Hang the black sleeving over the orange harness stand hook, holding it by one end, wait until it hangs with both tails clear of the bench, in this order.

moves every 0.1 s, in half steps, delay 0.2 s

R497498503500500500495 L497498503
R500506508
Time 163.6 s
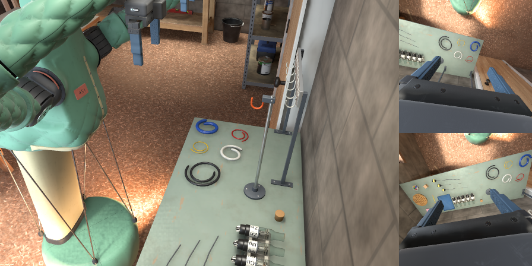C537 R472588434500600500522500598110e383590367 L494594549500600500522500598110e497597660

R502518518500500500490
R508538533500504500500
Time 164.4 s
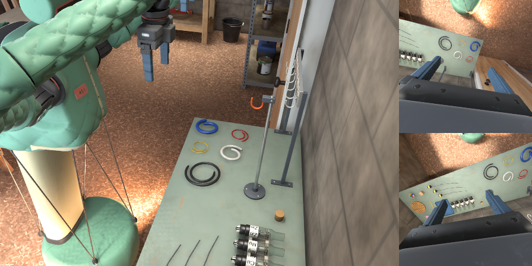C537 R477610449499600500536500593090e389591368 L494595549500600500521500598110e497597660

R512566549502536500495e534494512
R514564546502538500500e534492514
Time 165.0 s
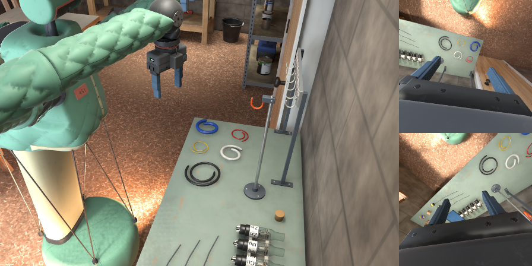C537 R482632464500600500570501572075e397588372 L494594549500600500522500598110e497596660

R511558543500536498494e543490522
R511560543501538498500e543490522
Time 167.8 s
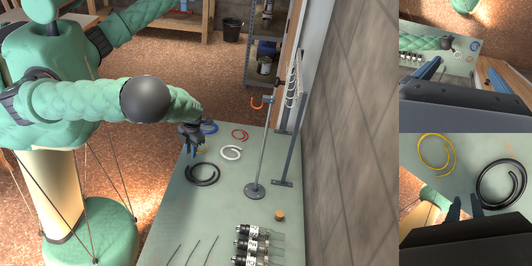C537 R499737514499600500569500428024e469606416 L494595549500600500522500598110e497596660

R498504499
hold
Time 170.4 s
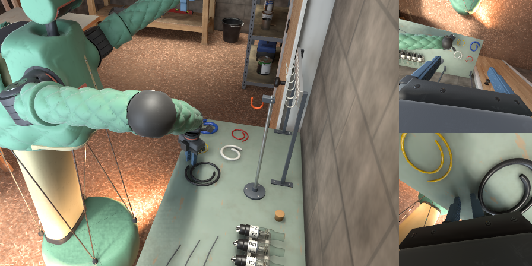C537 R499745514500600500568500427024e472616415 L494594549500600500522500598110e497596660

hold
hold
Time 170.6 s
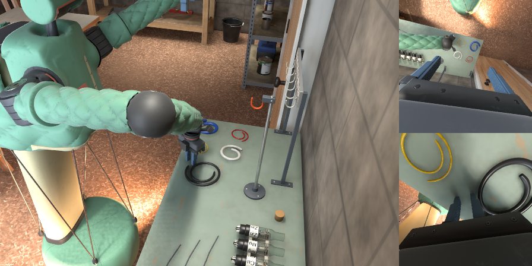C537 R500745514499600500568500427024e472616415 L494595549500600500521500598110e497597660

hold
R495496489500492500500
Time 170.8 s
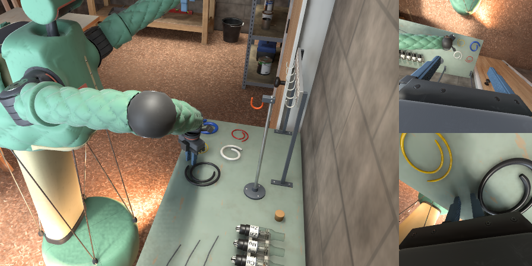C537 R499745514499600500568500427024e472616415 L494595549500600500522500598110e497596660

R493494479500484500500
R485494475500476500500e485524463
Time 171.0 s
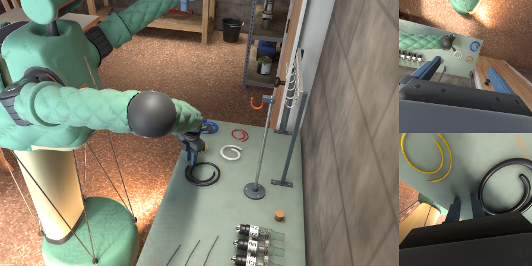C537 R499745514499600500569500428024e472616415 L494595549500600500522500598110e497596660

R480496476500470500500e485544454
R479498472500464500500e484540459
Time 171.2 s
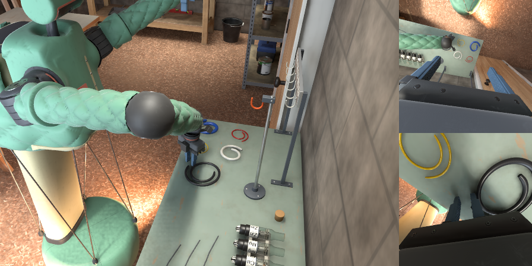C537 R499745511499600500574500433024e470617411 L494595549500600500522500598110e497596660

R481498472501462498500e482516469
R481500472500462500500
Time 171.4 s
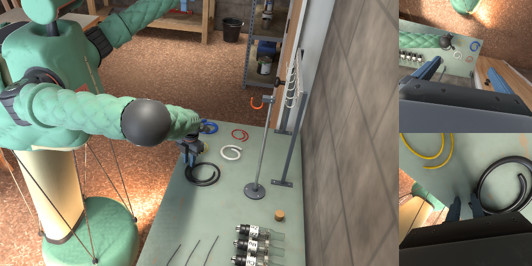C537 R497745509499600500582500442024e468621407 L494594549500600500521500598110e497596660

R484498475500466500476
R491498482500478500500
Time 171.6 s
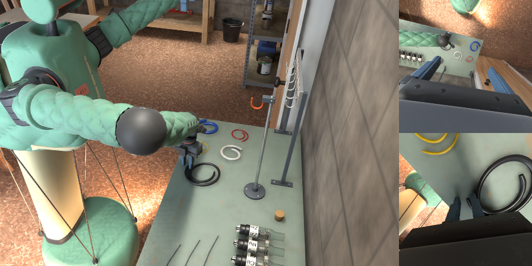C537 R495745506500600500589500454024e466620404 L494595549500600500522500598110e497596660

hold
hold
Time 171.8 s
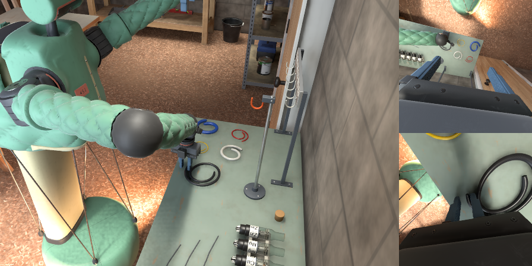C537 R494745503500600500594500465018e464621402 L494595549500600500522500598110e497596660

hold
hold
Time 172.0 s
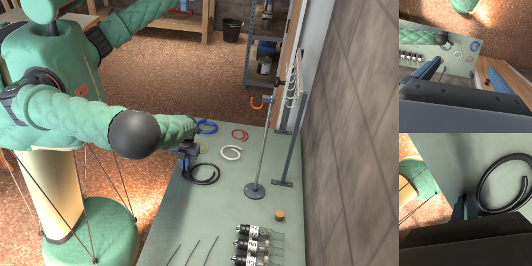C537 R493745503500600500594500467008e464621402 L494595549500600500521500598110e497596660

hold
R496498499
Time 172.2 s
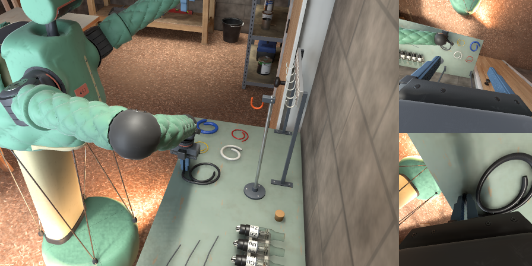C537 R494745503500600500594500466008e464621402 L494595549500600500522500598110e497596660

hold
hold
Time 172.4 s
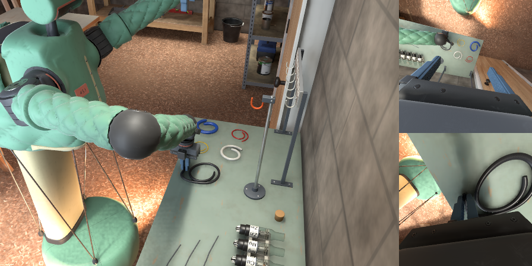C537 R493745503500600500594500466008e464620402 L494595549500600500522500598110e497596660

hold
hold
